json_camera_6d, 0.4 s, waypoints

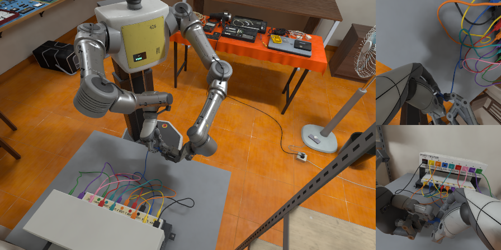R -138 113 972, 32 79 53, -45 62 -65, 1, tips 18 39 122, 19 63 124, 7 48 68, -11 47 60. L -127 114 969, -93 -29 23, 5 -73 -69, 0, tips 18 -39 122, 19 -62 123, 7 -48 68, -11 -46 60. Base. Camera 923, 4 -65 -76
{"right": {"position": [-0.138, 0.113, 0.972], "rotation": [0.833, 0.029, -0.553, -0.450, 0.617, -0.645], "gripper": 0.001, "thumb": [0.018, 0.039, 0.122], "index": [0.019, 0.063, 0.124], "middle": [0.007, 0.048, 0.068], "ring": [-0.011, 0.047, 0.060]}, "left": {"position": [-0.127, 0.114, 0.969], "rotation": [-0.363, 0.626, -0.691, 0.055, -0.726, -0.686], "gripper": 0.000, "thumb": [0.018, -0.039, 0.122], "index": [0.019, -0.062, 0.123], "middle": [0.007, -0.048, 0.068], "ring": [-0.011, -0.046, 0.060]}, "base": [0.000, 0.000, 0.000]}

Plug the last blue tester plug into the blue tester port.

{"right": {"position": [-0.138, 0.112, 0.972], "rotation": [0.833, 0.030, -0.553, -0.450, 0.617, -0.645], "gripper": 0.003, "thumb": [0.017, 0.037, 0.122], "index": [0.020, 0.066, 0.124], "middle": [0.007, 0.047, 0.068], "ring": [-0.011, 0.046, 0.060]}, "left": {"position": [-0.126, 0.114, 0.969], "rotation": [-0.363, 0.625, -0.691, 0.055, -0.726, -0.685], "gripper": 0.000, "thumb": [0.019, -0.049, 0.118], "index": [0.020, -0.053, 0.119], "middle": [0.007, -0.048, 0.068], "ring": [-0.011, -0.046, 0.060]}, "base": [0.000, 0.000, 0.000]}
